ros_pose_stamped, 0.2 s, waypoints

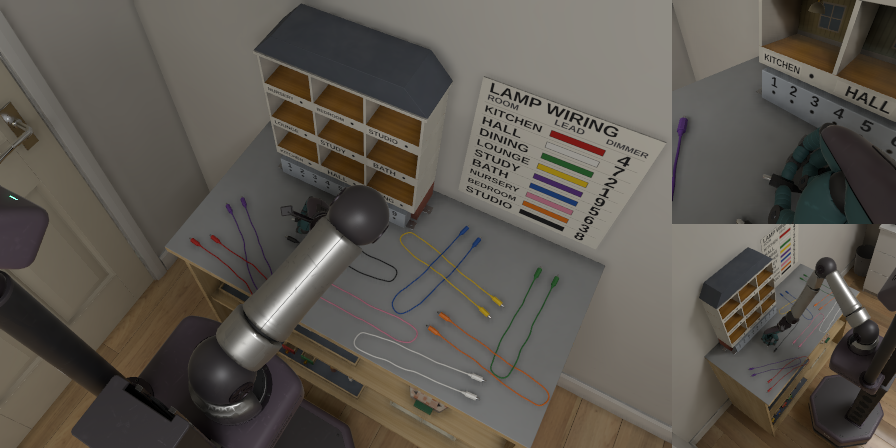R 528 181 24, -16 47 -87, 95 32 0, 0, tips 18 36 105, 19 57 107, 6 43 67, -10 40 59, -21 40 54. Base. Camera -88 -370 1327, 43 30 -85, 51 -86 -5
pose: {position: {x: 0.5277, y: 0.1814, z: 0.0237}, orientation: {x: -0.564, y: -0.785, z: -0.150, w: 0.209}}
gripper: {position: 0.0000}
thumb: {thumb_x: 0.0178, thumb_y: 0.0357, thumb_z: 0.1052}
index: {index_x: 0.0185, index_y: 0.0568, index_z: 0.1072}
middle: {middle_x: 0.0065, middle_y: 0.0434, middle_z: 0.0666}
ring: {ring_x: -0.0096, ring_y: 0.0402, ring_z: 0.0591}
little: {little_x: -0.0212, little_y: 0.0399, little_z: 0.0536}
base: {forward: 0.0000, left: 0.0000, turn_left: 0.000}

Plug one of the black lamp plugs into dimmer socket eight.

pose: {position: {x: 0.5277, y: 0.1812, z: 0.0249}, orientation: {x: -0.566, y: -0.783, z: -0.150, w: 0.209}}
thumb: {thumb_x: 0.0189, thumb_y: 0.0436, thumb_z: 0.1013}
index: {index_x: 0.0198, index_y: 0.0483, index_z: 0.1024}
middle: {middle_x: 0.0065, middle_y: 0.0434, middle_z: 0.0641}
ring: {ring_x: -0.0097, ring_y: 0.0408, ring_z: 0.0574}
little: {little_x: -0.0212, little_y: 0.0407, little_z: 0.0520}
base: {forward: -0.0001, left: 0.0001, turn_left: 0.000}
